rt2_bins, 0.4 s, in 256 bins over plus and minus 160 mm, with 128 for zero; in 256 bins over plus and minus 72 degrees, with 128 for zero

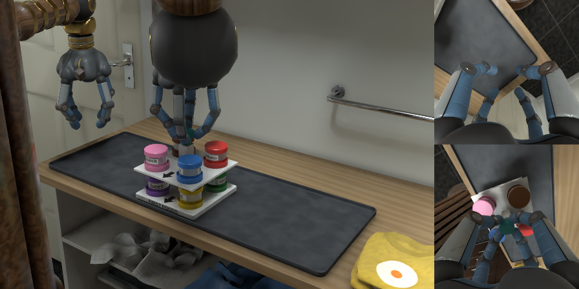R 511 35 161, 0 0 -100, 36 -93 0, 29, tips 0 -24 178, 24 -4 178, 4 25 178, -24 4 178. L 540 347 123, 0 0 -100, -100 9 0, 62, tips 0 41 179, 41 0 178, 0 -40 179, -40 0 178. Base. Camera -342 -539 571, 80 46 -39, 50 -86 1

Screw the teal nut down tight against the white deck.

0 128 128 128 128 129 117 237 128 128 128 128 131 128 126 128 128 128 126 128 128 128 128 128 128 128 174 128 128 128 128 128 128 128 128 128 128 128 128 128 128 128
